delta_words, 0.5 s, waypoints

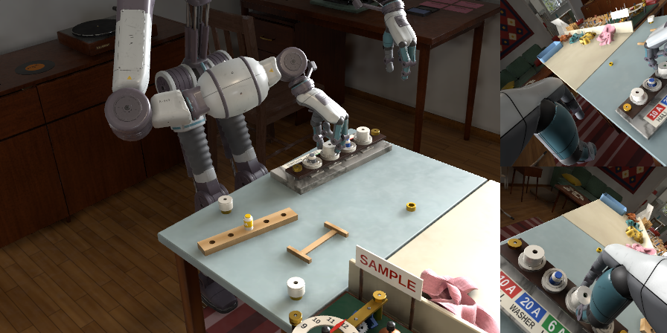R 174 813 1480, 1 100 1, 75 0 -66, 17, tips 16 31 152, 23 81 154, 9 56 79. L 398 691 1701, -1 100 0, -39 0 92, 32, tips 21 -21 153, 22 -94 154, 9 -54 92. Base. Camera 1673, -3 51 86, 100 6 0

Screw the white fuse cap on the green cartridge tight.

R near 1 ccw 3 close 15t513524494i503478493m500500500 L right 0 open 1t500500500i500499500m500500499 B500500500
